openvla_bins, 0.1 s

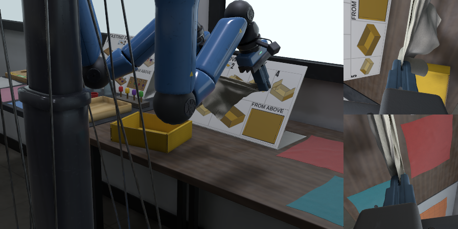R 261 -82 1287, 39 79 47, 62 -61 50, 2. L 105 -131 1424, 30 77 56, -62 61 -50, 2. Base. Camera 553, 1 -96 -29

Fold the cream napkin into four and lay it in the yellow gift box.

130 129 126 128 128 128 2 128 128 128 128 128 128 0 128 128 128
